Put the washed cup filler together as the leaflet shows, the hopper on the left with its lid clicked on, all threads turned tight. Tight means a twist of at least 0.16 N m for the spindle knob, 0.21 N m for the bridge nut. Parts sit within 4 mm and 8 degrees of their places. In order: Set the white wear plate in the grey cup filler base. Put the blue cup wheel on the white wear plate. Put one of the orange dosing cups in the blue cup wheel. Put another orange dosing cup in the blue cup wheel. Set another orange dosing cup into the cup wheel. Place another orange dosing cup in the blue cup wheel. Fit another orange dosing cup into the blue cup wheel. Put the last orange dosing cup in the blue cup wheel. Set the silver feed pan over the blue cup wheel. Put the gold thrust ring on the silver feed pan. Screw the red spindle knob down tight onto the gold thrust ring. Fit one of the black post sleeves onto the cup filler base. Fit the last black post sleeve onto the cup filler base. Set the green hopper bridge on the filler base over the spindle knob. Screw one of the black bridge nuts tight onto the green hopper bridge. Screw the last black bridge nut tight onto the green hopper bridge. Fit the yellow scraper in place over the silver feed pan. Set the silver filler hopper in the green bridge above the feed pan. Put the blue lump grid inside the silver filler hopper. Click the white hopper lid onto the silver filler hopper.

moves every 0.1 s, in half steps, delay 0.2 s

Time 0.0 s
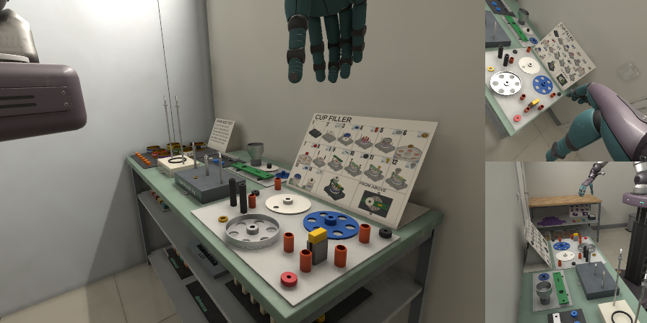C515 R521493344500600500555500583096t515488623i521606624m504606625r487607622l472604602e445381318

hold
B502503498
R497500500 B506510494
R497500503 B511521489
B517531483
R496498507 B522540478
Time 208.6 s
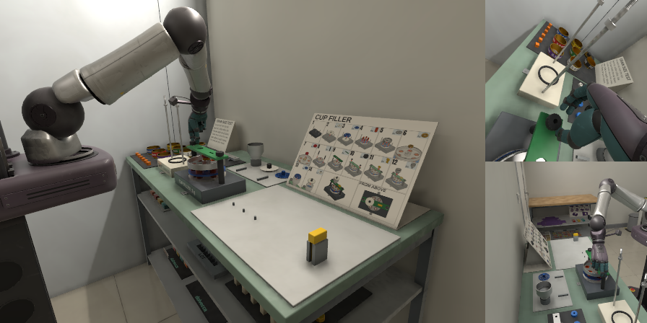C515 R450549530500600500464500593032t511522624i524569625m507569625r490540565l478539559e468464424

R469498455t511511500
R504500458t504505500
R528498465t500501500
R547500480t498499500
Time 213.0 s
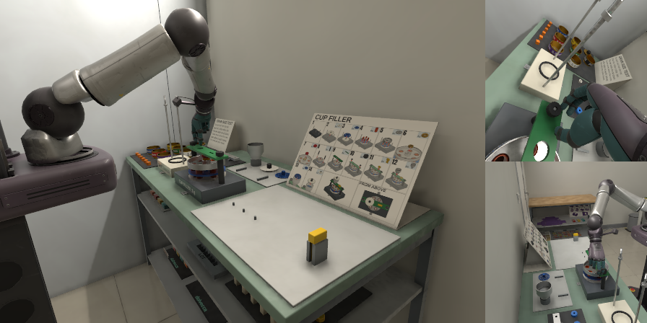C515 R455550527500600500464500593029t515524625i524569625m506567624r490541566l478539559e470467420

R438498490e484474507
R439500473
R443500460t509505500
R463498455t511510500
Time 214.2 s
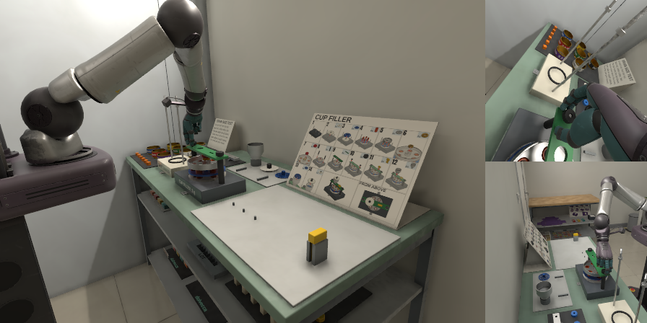C515 R449549522500600500463499593035t515525624i524570626m507579627r490540566l478539559e469463416

R504500540i498491499m500498500
R475498532m500502501
R458498523i501500500
R464498512i501501500
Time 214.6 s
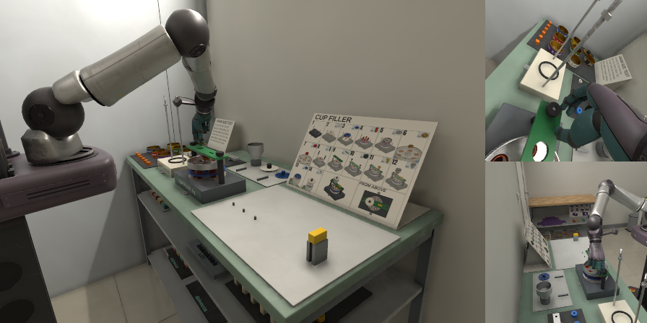C515 R455550528500600500464500593028t515524624i523569625m506567625r490541566l478539559e470467420

R477498505
Ri500501500
Rt504504500
Rt505505500
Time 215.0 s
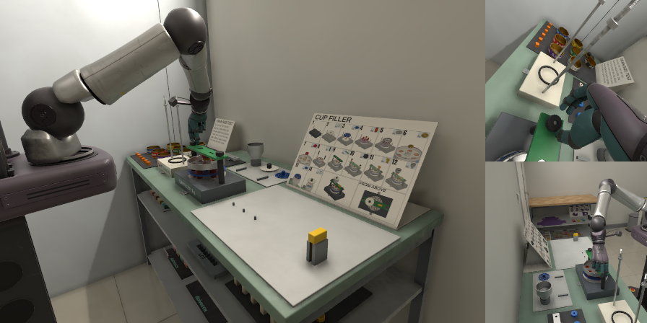C515 R451550531500600500464500593033t512521625i524569625m506569626r490541566l478539559e468465424

Rt506506499
R483500494t507507499e500500497
R461500485t508507499e493486496
R447498473t509508499e488476490
R442498462t512509499
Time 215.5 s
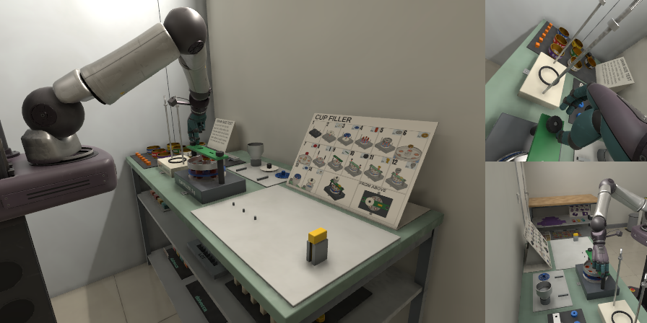C515 R450550531500600500464500593034t510521624i524569625m506569626r490541566l478539559e468465424

R456498456t514514499
R489498456
R520500460t498499501
R542500472t495495501
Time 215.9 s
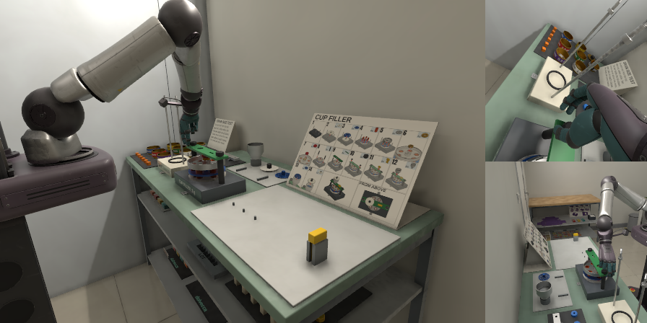C515 R442550526500600500464500593027t519527624i524569625m506569626r490540566l478539559e466460422

R556500489t495495501
R562500507t497497500
R564502525m498493498
R553502535m498488497
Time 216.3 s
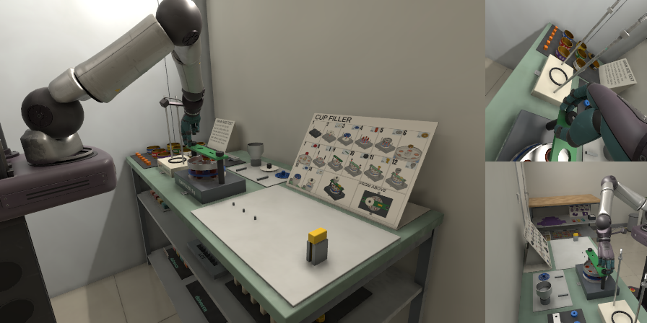C515 R446550521500600500464500593032t517526624i524569625m508576627r490540566l478539559e468462416

R531500539i498493499m499490497
R502500540i498491499m500498500
R474498533i499497500m500502501
R451498518i500499500
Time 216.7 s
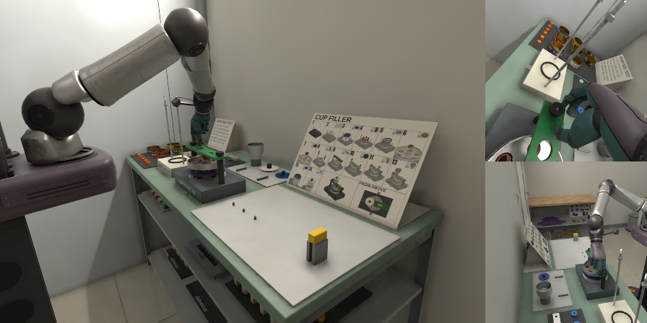C515 R455550526500600500464500593030t515524624i524571626m506567625r490541566l478539559e470467419

R441498501i500501500e485476514
R437498483
R440498466
R450498456t510507500
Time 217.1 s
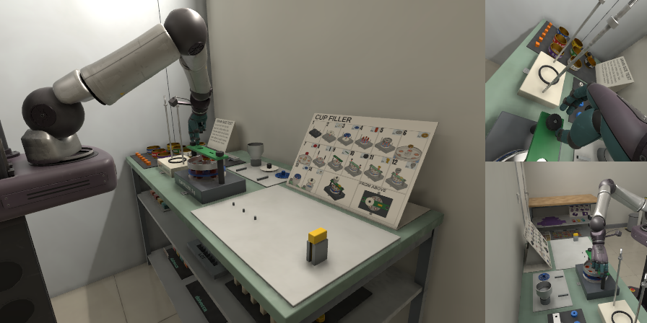C515 R450550530500600500464500593032t511522624i523568625m506569625r490541566l478539559e469465424

R476498454t509511499
R508500456t503504500
R533500468t499500500
R553500483
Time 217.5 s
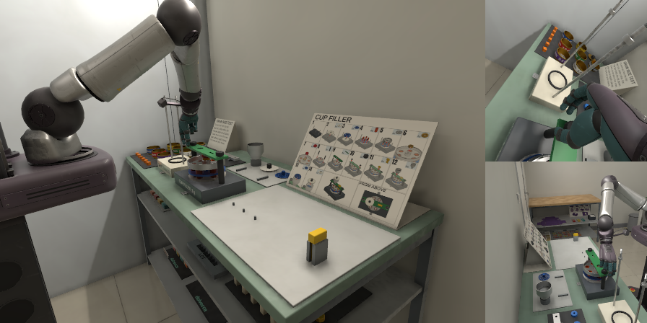C515 R442550524500600500464500593030t516524624i523569625m506569625r490540566l478539559e466460421

R561500503
R566500517
R557500531m499489497
R543500539m500488497
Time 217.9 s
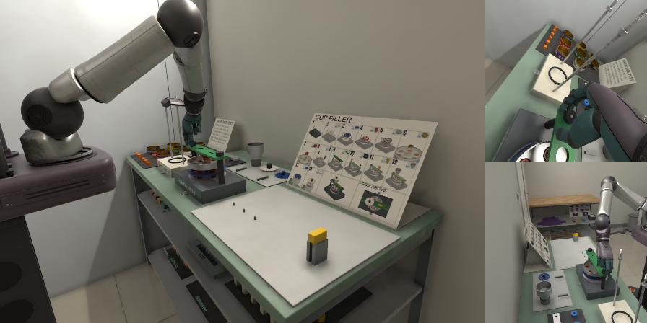C515 R448550522500600500463500593035t516524624i523569625m507579627r490540566l478539559e468463416

R513500540i498491499m500495499
R482498536i499494499m500501500
R463498516i500499500e494492522
R461498485m500502501
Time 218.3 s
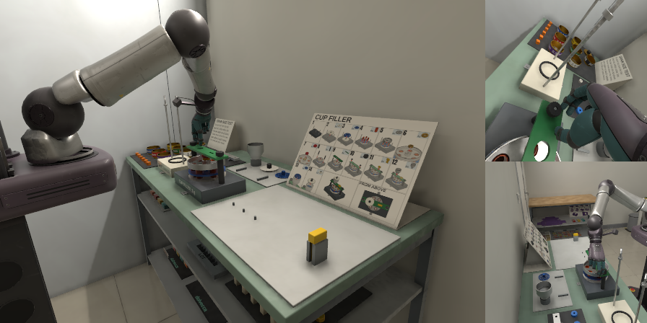C515 R455550527500600500464500593029t515524624i524570625m506567624r490540566l478539559e470467420

R468498467
R480498470i500501500
hold
hold
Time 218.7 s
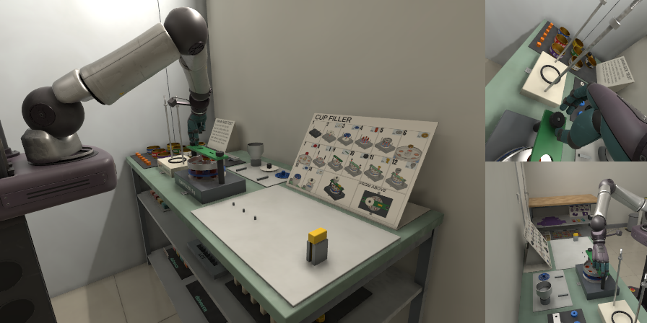C515 R451550528500600500464500593031t514523624i523568625m506569625r490541566l478539559e469465421

hold
hold
R500496497t500512500i500488500m500488500
R502494496
Rt500506500i500494500m500498499
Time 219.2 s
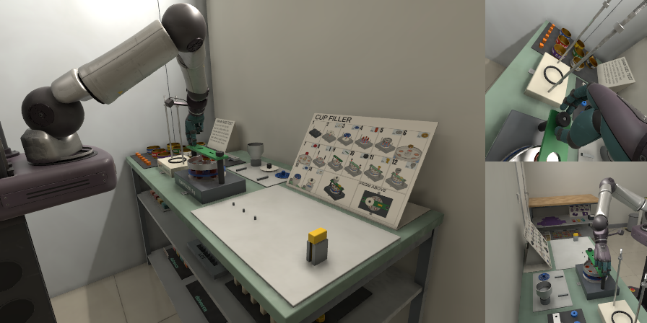C515 R449550526500600500464500593030t515524624i523569625m506569626r490541566l478539559e469464420

Rt501512496i499497498m500495496r500500499l501500499
Rt503525490i498491495m499489493r500500497l501500497
R500496497500506500500i498489495m499487494
R499496499500530500500t502524491i498487495m499485494r500500497l501500497
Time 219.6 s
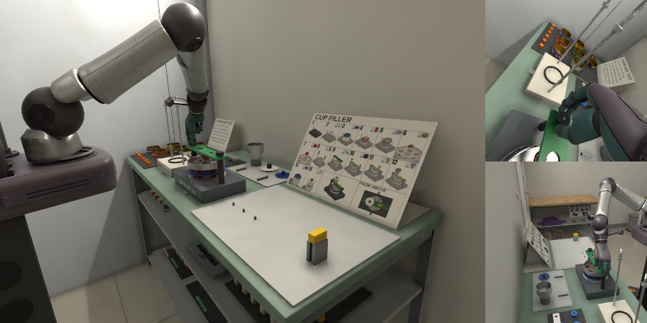C515 R449550525500600500464500593022t515528625i524564626m506565626r490541566l479539559e469464420

R497496500500556500500t503527489i497485495m500483493r500500497l501500497
R497498500500576500500t504530488i497483495m500482493
R499498499500586500500t506534485i497483494m499480491r500500497l500500498
R503496497501582499500l500500498e323376595
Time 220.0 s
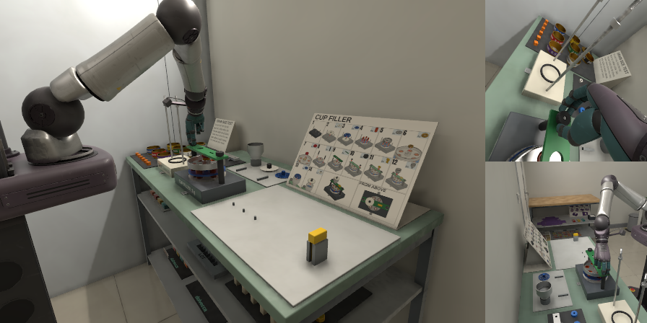C515 R449550525500600499476501597019t514530624i524563625m506565625r490540562l479539555e464457421

R504494496501574499500i497487495r500501497l500501498
R504496496501566499500t508535485
R504496496500562500500e342456583
R504494496500562500500t509534485m498479491r499501499l500501499e352474574
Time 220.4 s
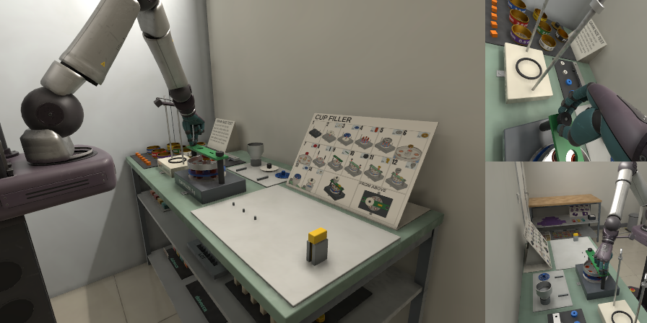C515 R448550526500600499520501598018t512530624i524560625m507565626r490540559l479539553e439436436

R506494495500562500500e368488564
R506494495500570497500e375498560
R504494496500580497500t510534485i497485495m501480491r500501499l500501499e389506555
R504494496500588497500
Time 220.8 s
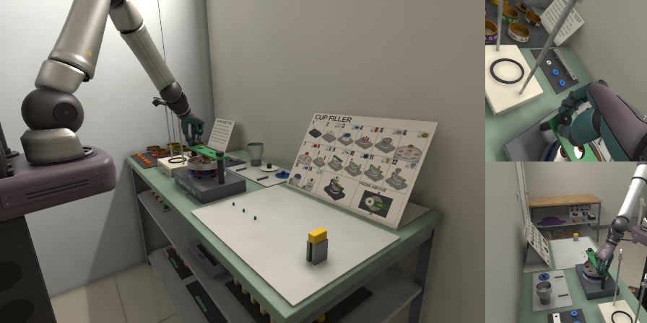C515 R448550526499600500551501586018t512530624i525561625m504565626r490542557l479541552e415431448

R504494496500592497500
R503496494500572497500t514534485i496485494m499479490r500501499
R503496494499544499500
Rt517535485i495486494
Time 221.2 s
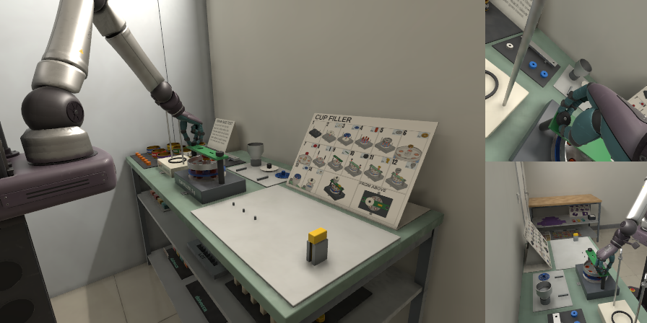C515 R448550526499600500579500561017t509531624i526560625m506565626r490542556l478542551e399432456

R502496496
Rt518535484i495484493m502482491
Ri496481492m502486493
Rt509522492i497488496m500492496
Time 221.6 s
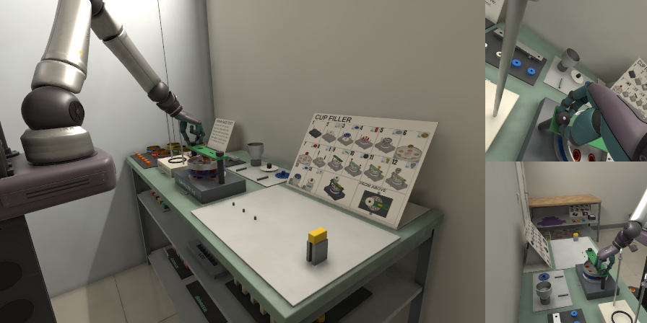C515 R449550525500600500592500540017t510530624i524563626m504561625r490543556l478542551e397433458

R496494504t500504499i499498499m499498499
R496486504t498499500i500501500m498501500
R496470501t499497500i500503500m499503500
R502454490501502501500t501493500i500507500m499507500r500499501l500499501
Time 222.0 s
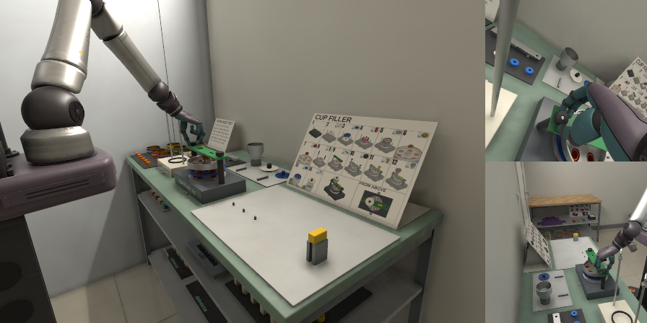C515 R449550525501600500592500539018t511529624i524564626m505561625r490543556l478542551e397433458

R518446464501510501500t503490500i500509500m500512500r500499502
R539450433500518500500t504493500i500506500m501509500r500498506l500499504
R555462404500526500500t503497500m502504500r500499504l500499504
R566478386500530500500t502501500r500497504l501499506
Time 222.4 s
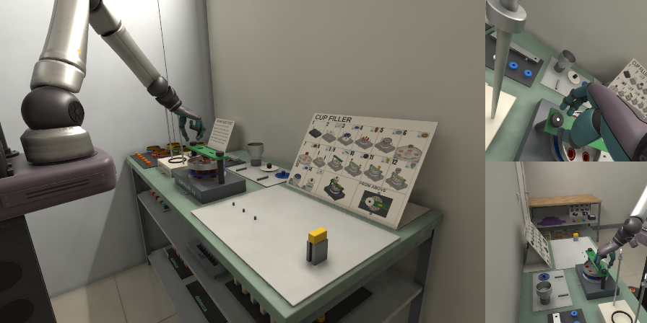C515 R450544524500600500593500537033t511522624i524571626m504569625r490542557l478541551e397430454

R570490376500534500500r500498503
R573500373500534500500r500499503l501499504
R573506371500534500500r500500502l500500502
R573508371500534500500r500500502l500500501
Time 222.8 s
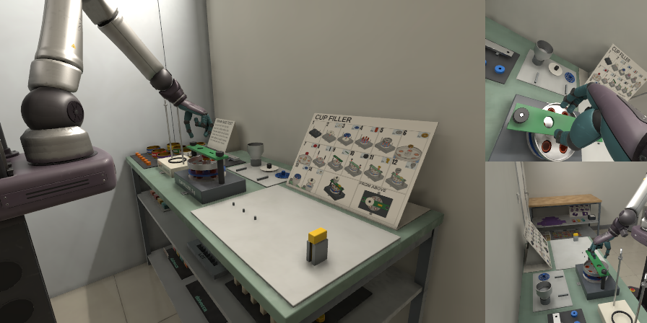C515 R459539508500600500597500523038t515520624i524574626m506573625r490539562l479540557e398426445

R573510371500536500500r500501501
R573512373500536500500r500501501
R572516372499536501500r500501501
R573516373497534500500
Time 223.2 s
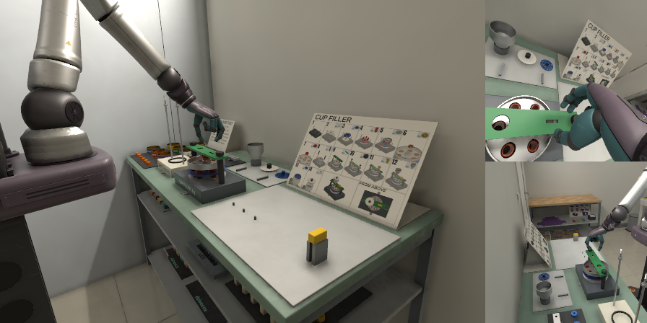C515 R471541488500600501600500504038t515520624i524574626m506573625r490539565l478539559e400425441

R572518372499534499500
R573518373499534499500
R572520372500534500500
R573520373500534500500e556516507
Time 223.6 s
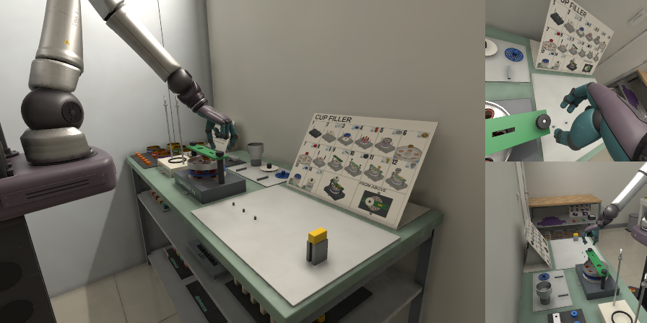C515 R483543468500600500599500484038t515520624i524574626m506573625r490540566l478539559e404425442

R573522371500536500500e563520506
R573522373500534500500e569522506
R572524372499534499500e575526504
R572524375499534499500
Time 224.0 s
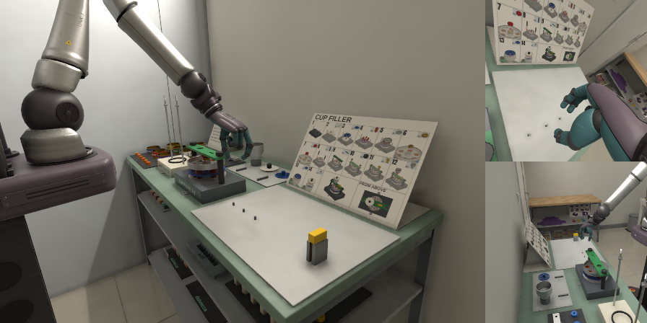C515 R495547448500600500594500466038t515520624i524574626m506573625r490540566l478539559e412428443

R572526375499534499500
R570526373500534500500
R570528373500536500500
R572528375500534500500
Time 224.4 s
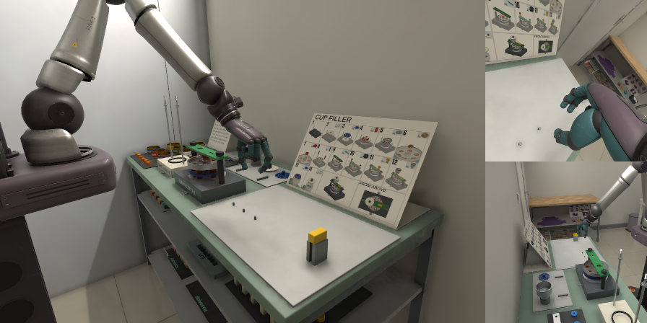C515 R507551428500600500586500448038t515520624i524574626m506573625r490540566l479539559e425432443

R572530375499534499500
R570532376500534497500
R570534376500534497500
R567536379501534499500e585554444
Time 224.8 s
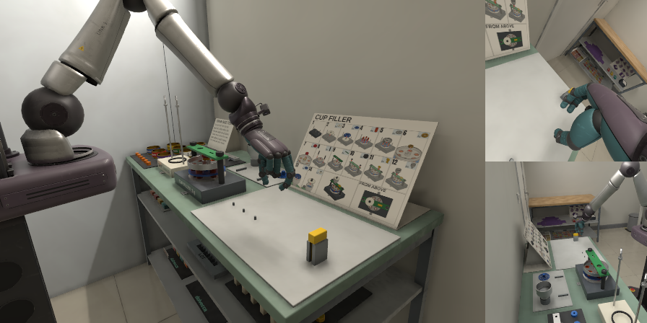C515 R519556408499600500574500433038t515520624i524574626m506573625r490540566l479539559e440438438

R563538386500532500500e580556441
R554538403500526500500e569556448
R539538430499518499500e553550466
R522534457499512499500
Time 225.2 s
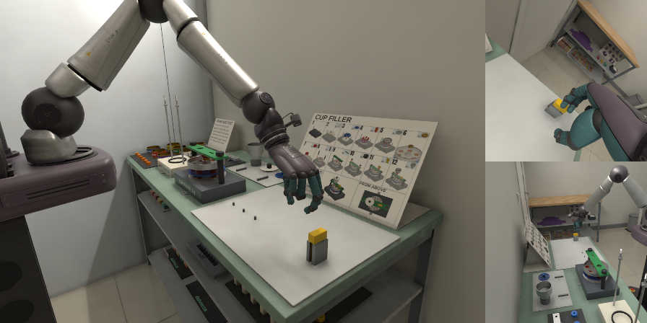C515 R529561391500600500562500421038t515520624i524574626m506573625r490540566l479539559e453447430

hold
hold
R500502497
hold
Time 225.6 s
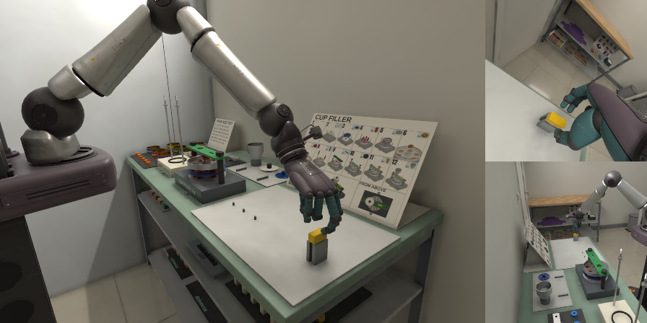C515 R536567380500600500553500415038t515520624i524574626m506573625r490540566l479539559e461453426

hold
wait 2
R496498501
hold
R497498503
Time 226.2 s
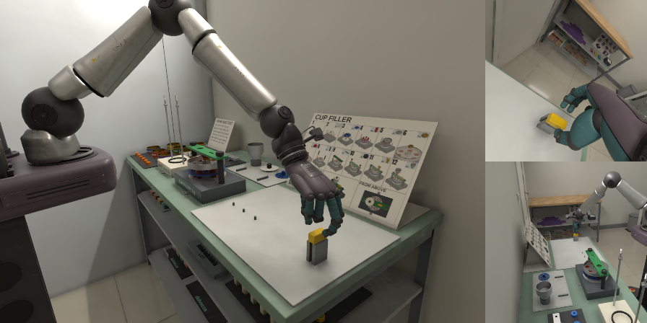C515 R536568379500600499553500415038t515520624i524574626m506573625r490540566l479539559e461454426

hold
hold
hold
R497516500t500503500i499495499m500497500
R497532500t500505500i499494499m500496500
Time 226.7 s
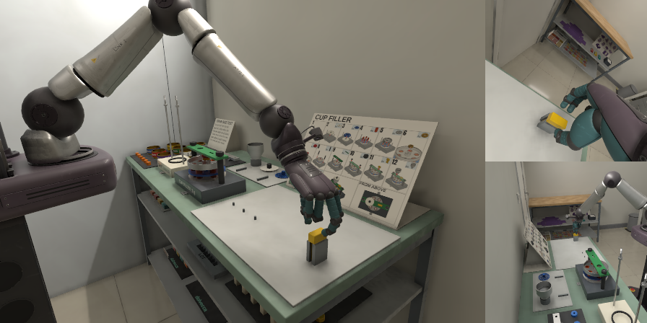C515 R536568380500600499553500415038t515520624i524574626m506573625r490540566l479539559e461454426

R497538500i500495500m500496500
R499528499501500499500t500504500i500496500m500496500
R499516499t500504500i500496500m500496500
Rt500504500i500495500m500496500
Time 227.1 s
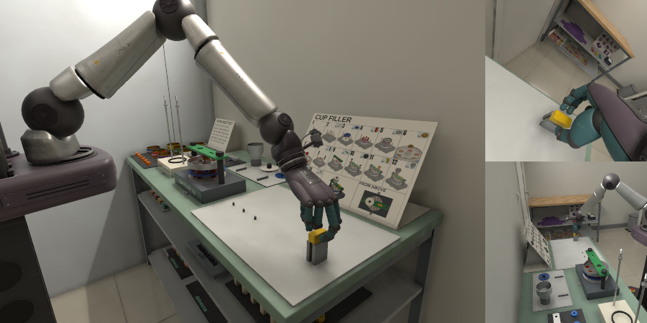C515 R536572380500600500553500415029t515525624i524568625m506569625r490540566l479539559e463456427

Rt500504500m500496500
Rt500504500i500496500m500496500
Rt500504500i500495500m500496500
Rt500504500m500496500
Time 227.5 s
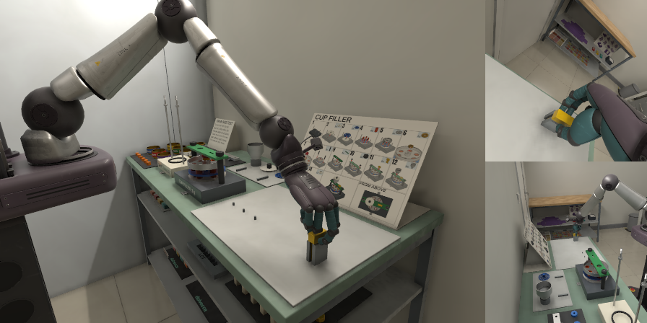C515 R536574380500600500553500415019t515529624i524563625m506564625r490540566l479539559e464458427

Rt500499500i500501500m500498500
Rt501508498i499497499m500498499
Rt501515495i499493497m500495497r500500497l500500497
Rt502521493i498490497m500492496l501500497
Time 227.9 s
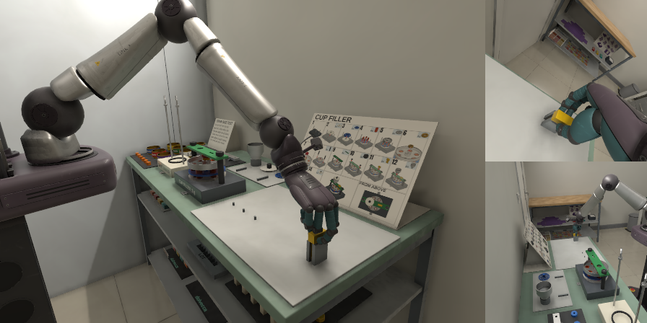C515 R536574380500600500553500415016t515530625i524561626m506561625r490540566l479539559e464458427

R497490500r500500497
R497472500i498490497m499491497r500500497l501501498
R497450500l501501498
R497430500r500500497l500500498
